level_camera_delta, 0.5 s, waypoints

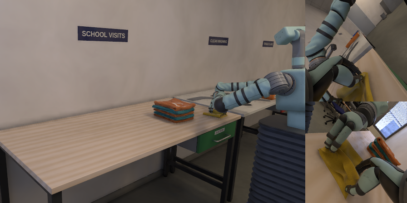R 495 521 1927, -2 100 -2, -67 -3 -74, 41, tips 13 13 104, 18 66 105, 3 66 105. L 563 508 1851, 14 95 26, -47 30 -83, 0, tips 13 -36 102, 18 -47 104, 3 -46 104. Base. Camera 1336, 1 24 97, 100 -5 0

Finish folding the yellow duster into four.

R501496501500500500499t500500500i500499500m500498500 L500497501499501500521t500516503i500489501m500489502 B500500500
